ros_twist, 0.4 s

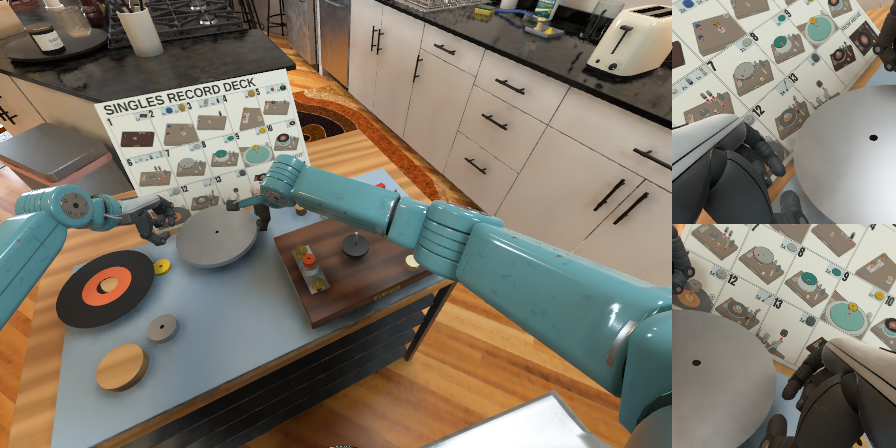R 634 5 52, -1 26 -97, 100 1 -1, 10, tips 17 30 107, 18 65 108, 6 44 74. L 658 197 53, -6 -24 -97, -97 26 0, 9, tips 17 -29 106, 18 -64 108, 6 -43 74. Base. Head -18 49. Camera 143 -24 561, 63 -20 -75, -30 -95 0

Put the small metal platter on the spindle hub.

right_twist: {linear: {x: 0.003, y: 0.000, z: -0.003}, angular: {x: 0.00, y: 0.00, z: 0.00}}
right_gripper: {position: 0.010}
right_thumb: {thumb_x: 0.000, thumb_y: 0.000, thumb_z: 0.000}
right_index: {index_x: 0.000, index_y: 0.000, index_z: 0.000}
right_middle: {middle_x: 0.000, middle_y: 0.000, middle_z: 0.000}
left_twist: {linear: {x: 0.000, y: 0.001, z: -0.003}, angular: {x: 0.00, y: 0.00, z: 0.00}}
left_gripper: {position: 0.010}
left_thumb: {thumb_x: 0.000, thumb_y: 0.000, thumb_z: 0.000}
left_index: {index_x: 0.000, index_y: 0.000, index_z: 0.000}
left_middle: {middle_x: 0.000, middle_y: 0.000, middle_z: 0.000}
cmd_vel: {linear: {x: 0.000, y: 0.000}, angular: {z: 0.000}}
head: {pan: 0.00, tilt: 0.00}
